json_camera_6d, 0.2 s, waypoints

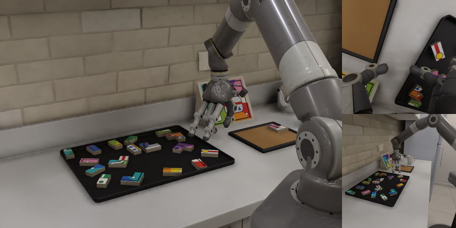R 172 49 1396, 5 95 30, -65 26 -71, 51, tips 0 -38 161, 30 124 157, 0 36 163, -30 124 157. Base. Camera 562, -1 -94 -33
{"arm": {"position": [0.172, 0.049, 1.396], "rotation": [0.755, 0.157, -0.636, -0.653, 0.259, -0.712], "gripper": 0.051, "thumb": [0.000, -0.038, 0.161], "index": [0.030, 0.124, 0.157], "middle": [0.000, 0.036, 0.163], "ring": [-0.030, 0.124, 0.157]}, "base": [0.000, 0.000, 0.000]}

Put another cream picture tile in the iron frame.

{"arm": {"position": [0.111, 0.058, 1.374], "rotation": [0.810, 0.142, -0.569, -0.584, 0.276, -0.763], "gripper": 0.052, "thumb": [0.000, -0.039, 0.160], "index": [0.030, 0.124, 0.158], "middle": [0.000, 0.037, 0.163], "ring": [-0.030, 0.124, 0.158]}, "base": [0.000, 0.000, 0.000]}
